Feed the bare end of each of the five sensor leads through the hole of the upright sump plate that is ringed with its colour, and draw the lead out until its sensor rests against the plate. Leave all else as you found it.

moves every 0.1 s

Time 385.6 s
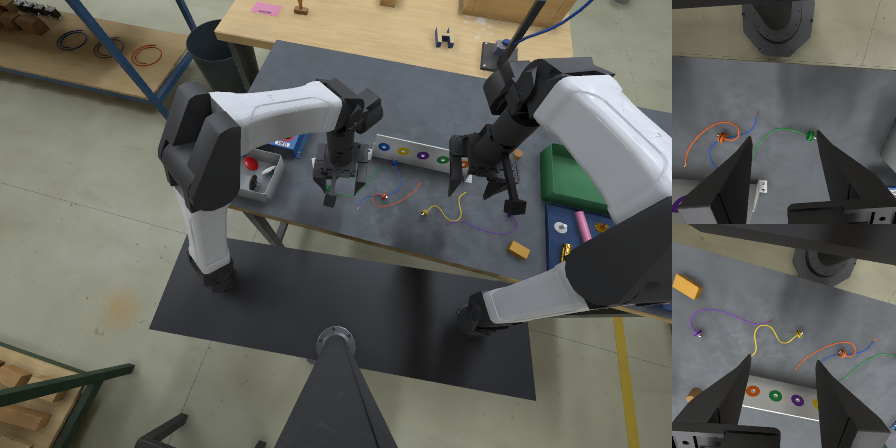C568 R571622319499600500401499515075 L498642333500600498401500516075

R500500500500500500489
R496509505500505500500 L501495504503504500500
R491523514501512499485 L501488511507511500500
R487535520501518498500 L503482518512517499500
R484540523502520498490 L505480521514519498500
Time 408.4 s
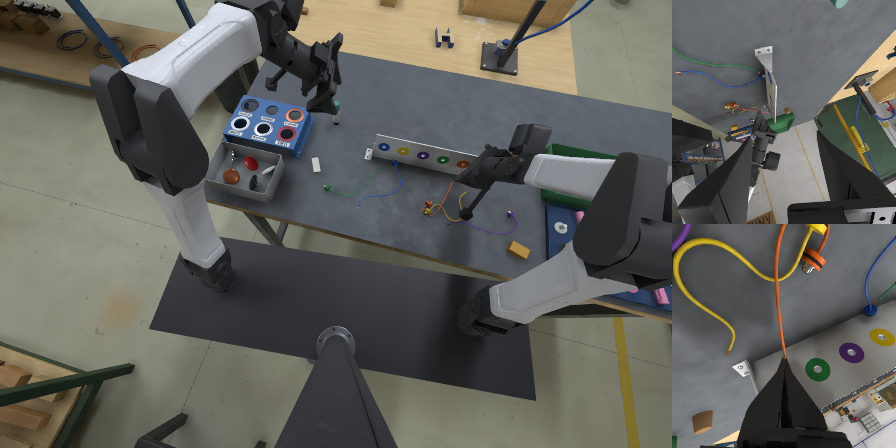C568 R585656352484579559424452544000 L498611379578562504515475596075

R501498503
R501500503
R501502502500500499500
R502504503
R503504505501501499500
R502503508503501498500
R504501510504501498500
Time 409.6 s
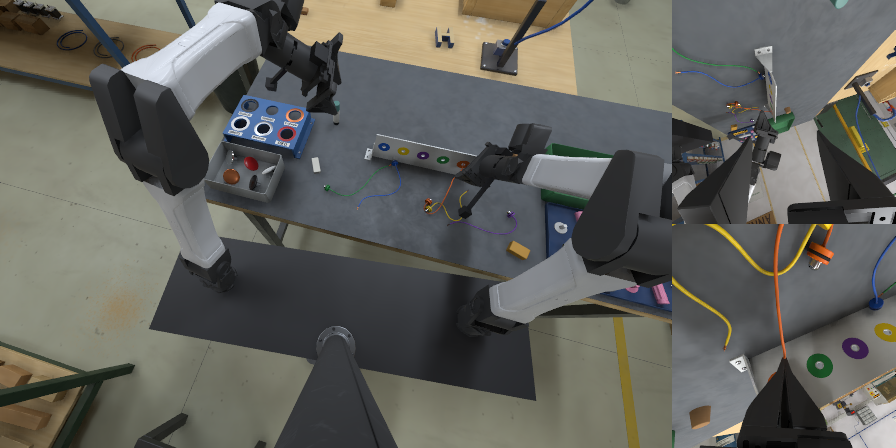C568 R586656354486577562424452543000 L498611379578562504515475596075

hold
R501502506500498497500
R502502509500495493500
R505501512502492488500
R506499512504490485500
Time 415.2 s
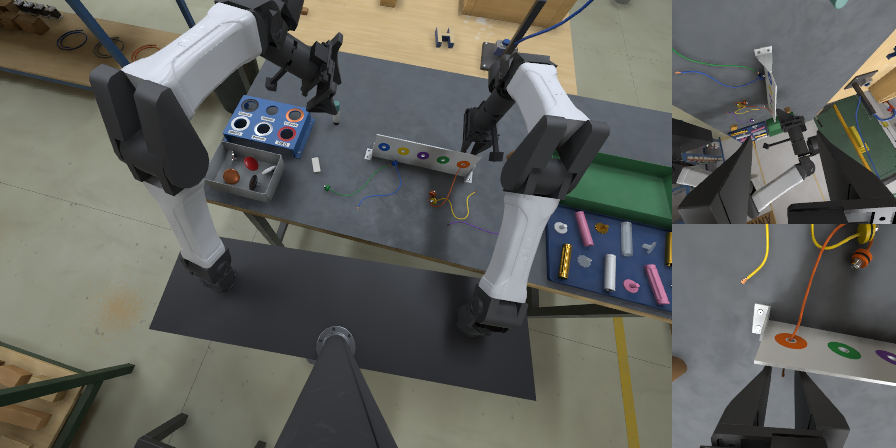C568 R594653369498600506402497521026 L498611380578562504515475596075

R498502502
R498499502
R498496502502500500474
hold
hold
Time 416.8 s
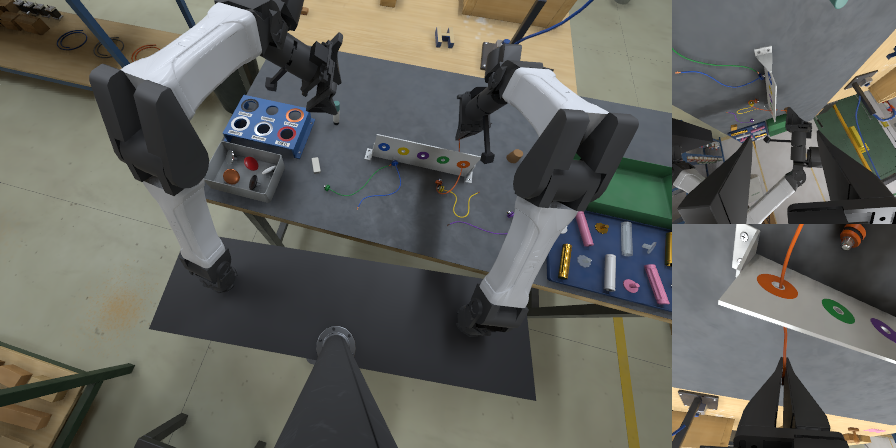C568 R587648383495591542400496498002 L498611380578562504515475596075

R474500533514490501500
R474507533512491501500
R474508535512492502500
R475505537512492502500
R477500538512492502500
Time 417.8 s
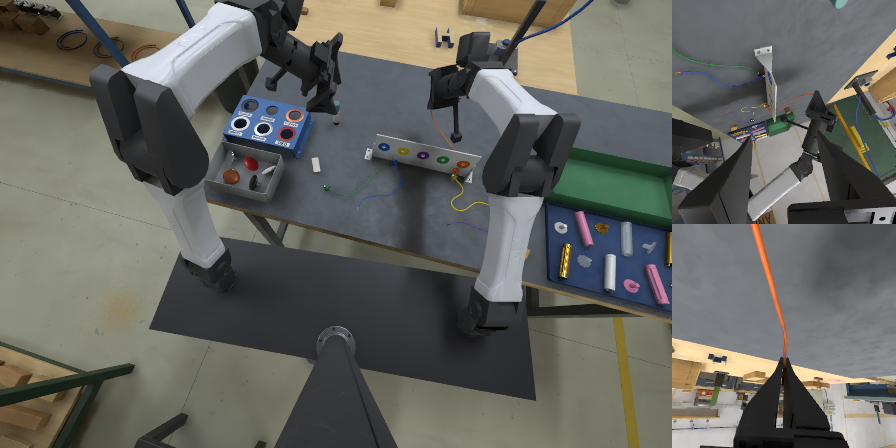C568 R569647411481572567403495478002 L498611380578562504515475596075

R490511513502498501500
R491512510500499501500
R492512510
R492511510500500501500
R493512509
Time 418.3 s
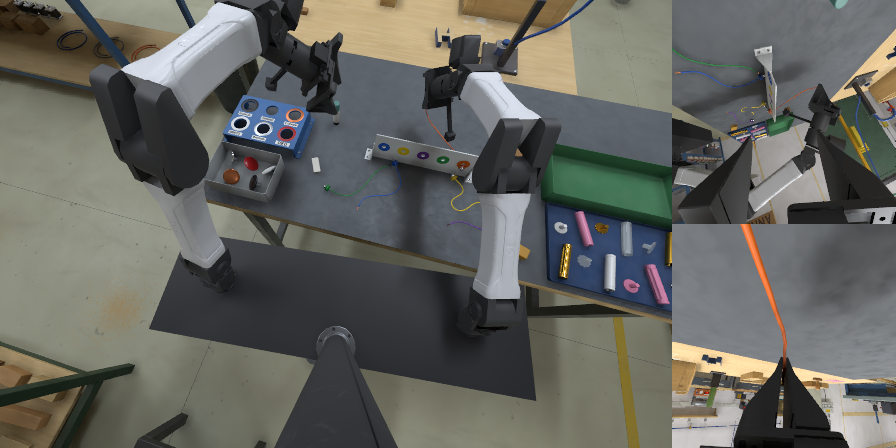C568 R567650416480572567403495477002 L498611380578562504515475596075

R493512508
R493513509
R493512508
R493509507500500500500
hold
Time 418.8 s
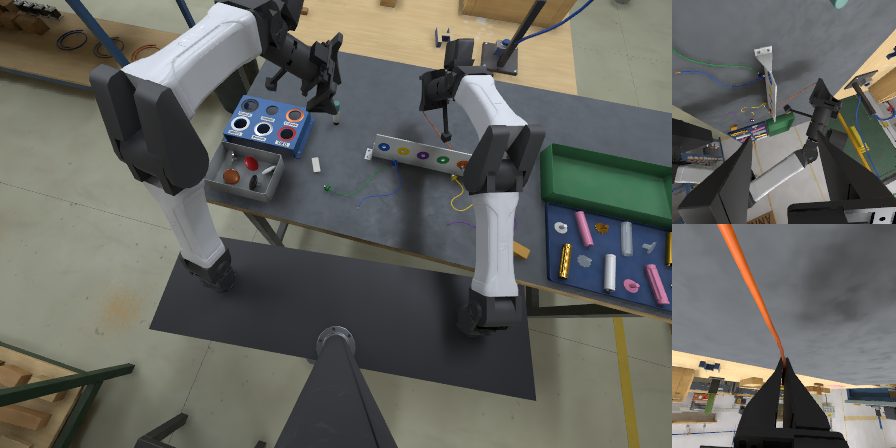C568 R566655418481573565403495478002 L498611380578562504515475596075

R493501505
hold
R493500505
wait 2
R493495506504500501500
R492491508505499502500
R490489509506499502500
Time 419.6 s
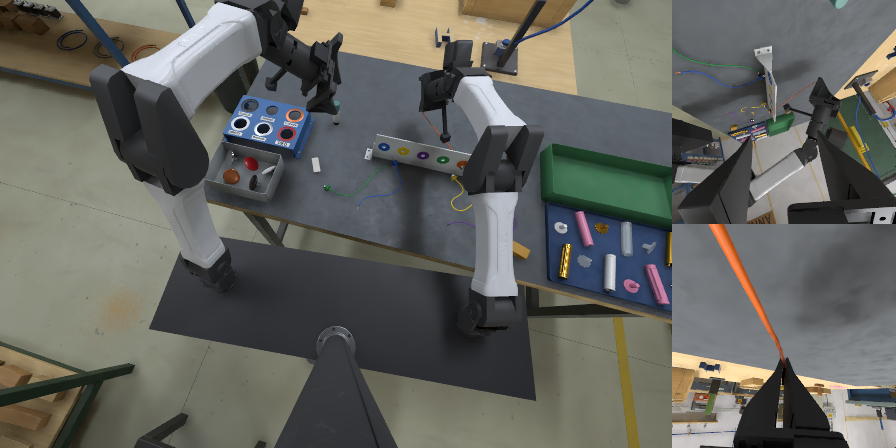C568 R566655418481573566403495478002 L498611380578562504515475596075

R489486511508499502500
R490485511508499502500
R491483510
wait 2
R495502505502499500500
R498521500497499498517
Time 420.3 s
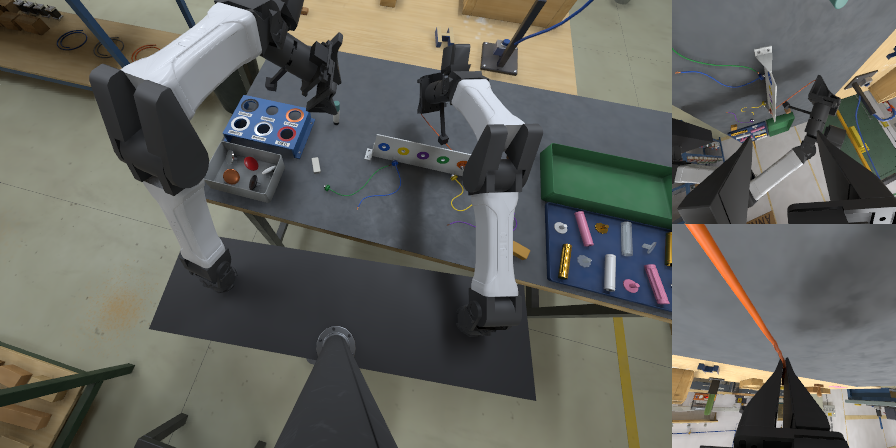C568 R566657418481573566403494478002 L498611380578562504515475596075

R498522499496499498500
R496512499
R495498494
R495487491499500500500
R496478489
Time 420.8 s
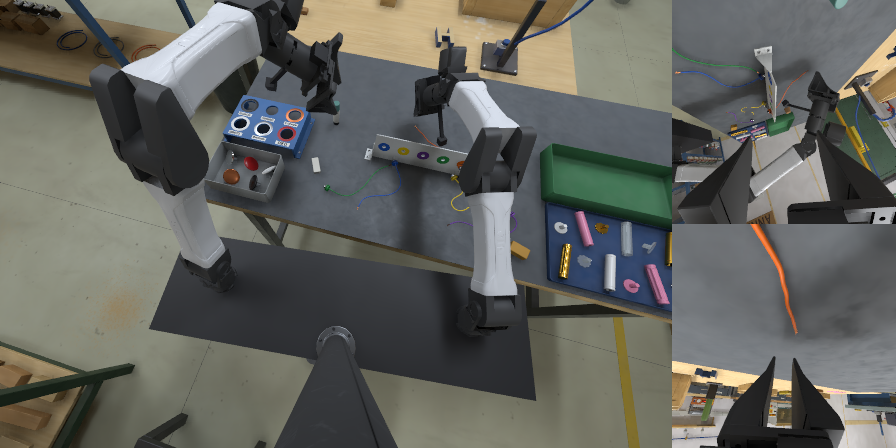C568 R565660417482575564403495478019 L498611380578562504515475596075

R497472491500501500500
R498471498
hold
R498484500
hold
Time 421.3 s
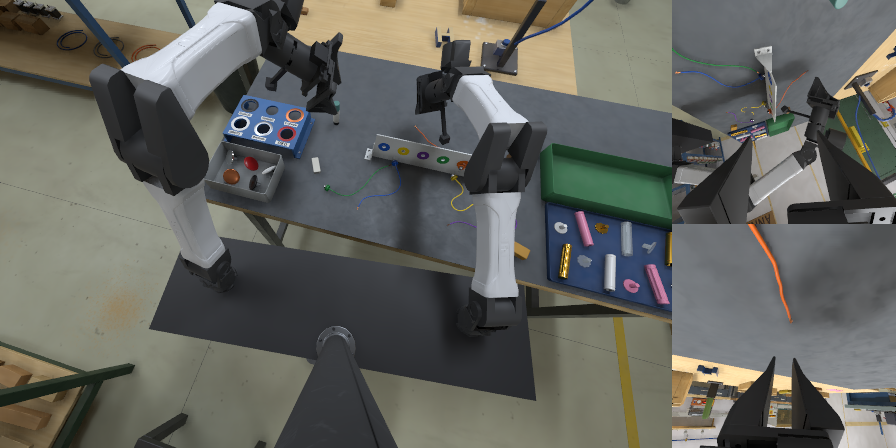C568 R565655415482575563403495478019 L498611380578562504515475596075

R498488498501501500504
R496474495501500501500
R495458492
R499448483501504500500
R505448474500509500500
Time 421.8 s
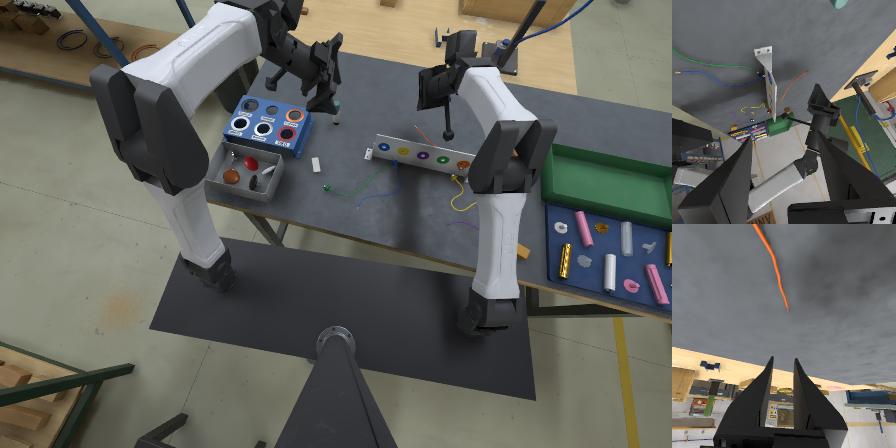C568 R565646412483575563402495480023 L498611380578562504515475596075

R514460463498514499500
R519475457495517499503
R520490451492519499500
R522496447490520500500
R523498446489520501500
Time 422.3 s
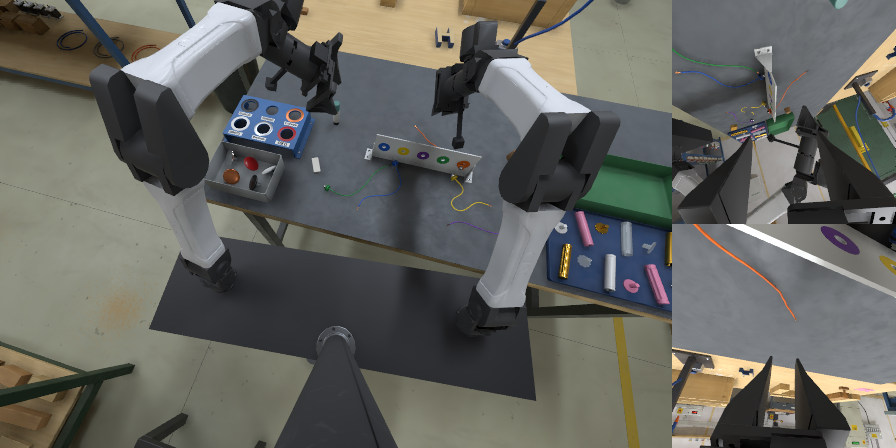C568 R573637392499581558400496505026 L498611380578562504515475596075

R524496447490520501500
R523495448491521501500
R522494448491520502500
R521495449491520503500
R521497448491520503500
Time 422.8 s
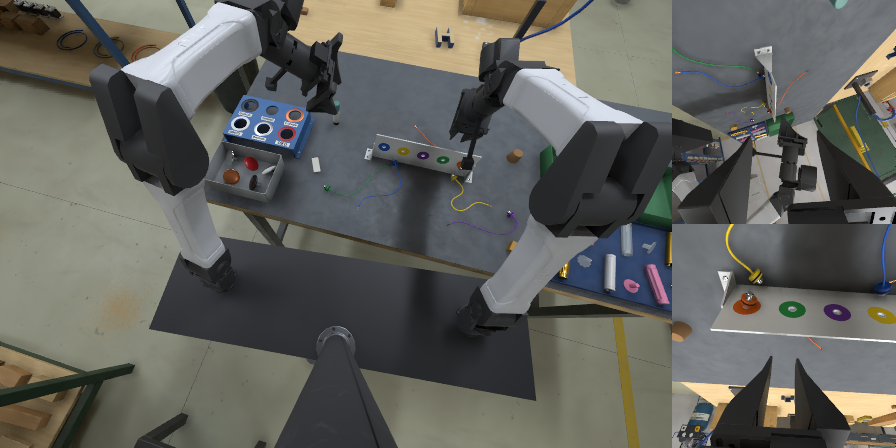C568 R582637370512590543407496536026 L498611380578562504515475596075

R521498447491520503500
R521497447491520504500
R520497448492520505500
R520498448492520506500
R518502449493520507500
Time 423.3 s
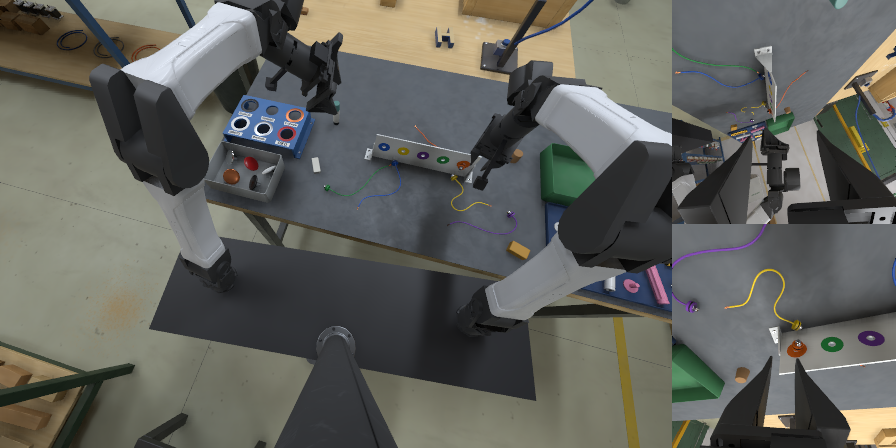C568 R592637347517595525422497563026 L498611380578562504515475596075

R516508453493519507500
R511519466495516506500
R507529480497513505500
R503538490497511504500
R500545494496510504500
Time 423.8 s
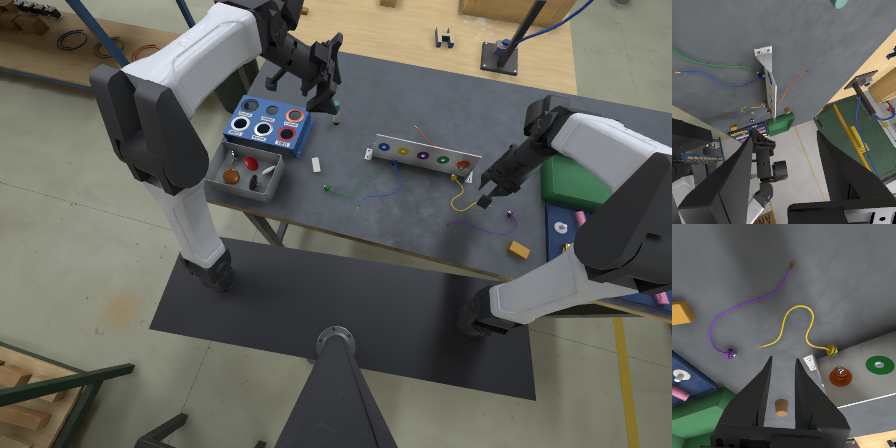C568 R597647334514598515440497580026 L498611380578562504515475596075

R499548496495508504500
R499544496496507504500
R500530497497505503500
hold
R500507498499502501500
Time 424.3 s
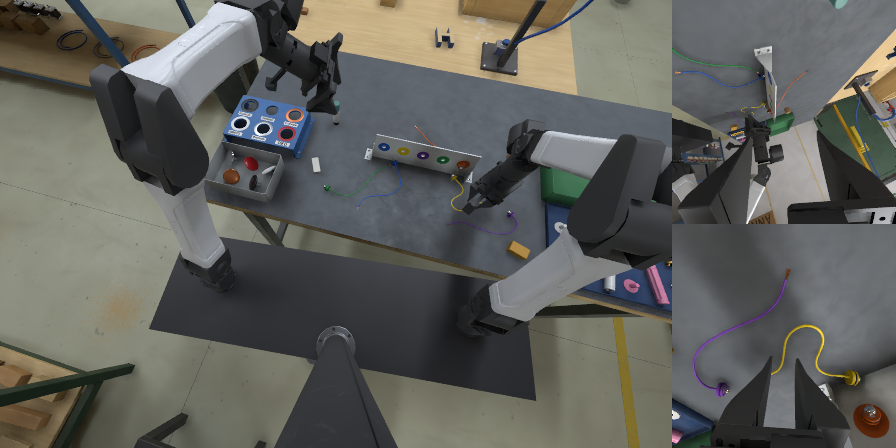C568 R597661334511599509446498584026 L498611380578562504515475596075

hold
R499506498
R499512498499502502500
R500518498
R500520498499502502500
R500516498
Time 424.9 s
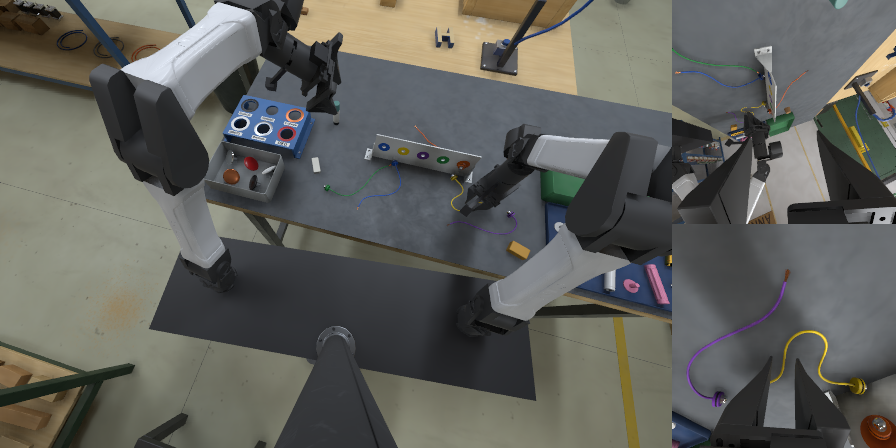C568 R597665333510599508447498585026 L498611380578562504515475596075

R500513499
R500513499
R500514499
R500517499
hold
R500517499500501501473
hold
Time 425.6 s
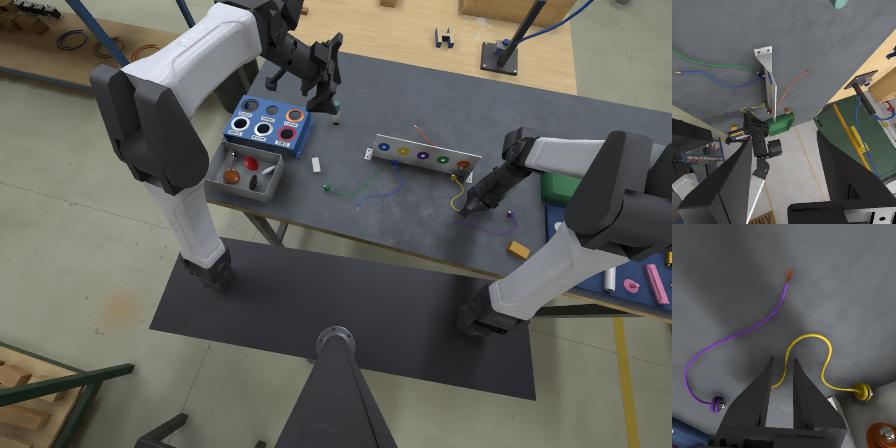C568 R598667333510599508447498585012 L498611380578562504515474596075

R499517500
hold
hold
hold
R498496502502494500500
